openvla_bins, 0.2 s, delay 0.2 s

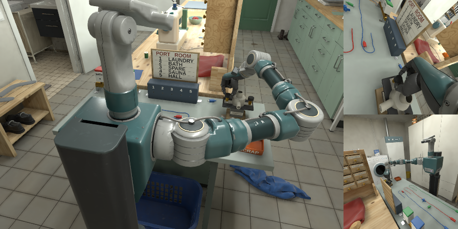R 260 -96 1085, -1 81 58, -57 -48 66, 13, tips 15 27 124, 16 67 125, 7 43 66, -10 40 59, -22 41 53. Base. Camera 1558, 0 -82 -58

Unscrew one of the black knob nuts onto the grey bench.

128 129 128 127 184 168 36 128 128 128 128 128 128 128 128 128 128 128 128 128 128 128 128 128 128
